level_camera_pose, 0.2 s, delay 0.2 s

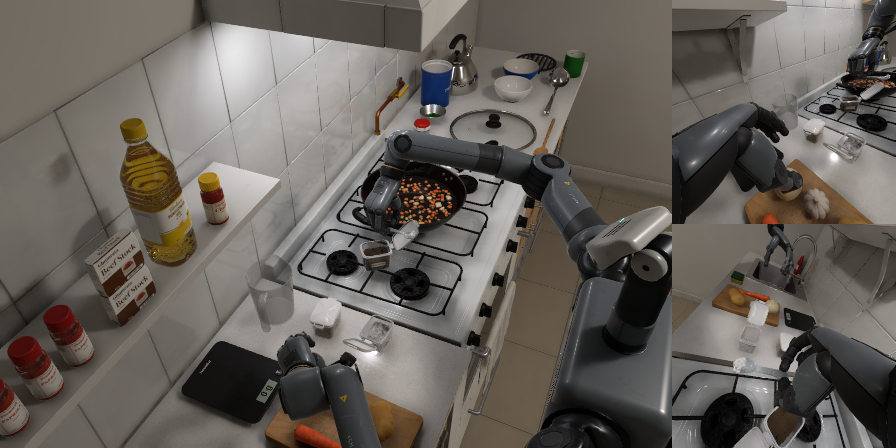R 77 968 1104, 13 98 -15, -74 0 -68, 1, tips 17 32 108, 25 56 109, 6 44 69, -13 41 62. L -93 948 696, 30 86 41, 60 17 -79, 60, tips 17 -9 124, 27 -85 125, 6 -85 125, -16 -86 121. Camera 1171, -4 65 76, 100 6 0
R519742526513598485426500432001t500500500i500500500m500500500r500500500 L477737424530586541560517421060t500500500i500500500m500500500r500500500

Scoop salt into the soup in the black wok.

R528741549510598485411502454000t501503499i500496498 Li500500499m500499500
